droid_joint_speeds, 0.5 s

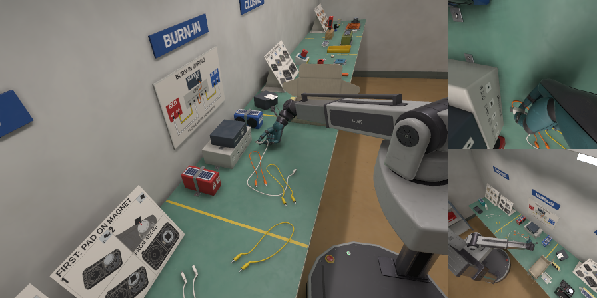R joints 55 71 199 49 -85 71, 563 -405 56, 72 69 -7, -6 -3 -100, 0, tips 17 43 122, 16 62 122, 7 33 70, -8 29 64, -17 31 57. Torso joints 702. Base. Camera 373 633 785, 29 -76 -58, -96 -25 -15

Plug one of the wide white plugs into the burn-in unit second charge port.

[0.00, 0.00, 0.001, 0.00, 0.01, 0.01, 1.00, -0.002, -0.020, 0.008, -0.002, 0.020, 0.006, 0.000, 0.000, 0.003, 0.000, 0.000, 0.000, 0.000, 0.000, 0.000, 0.000, 0.000, 0.000, 0.000]
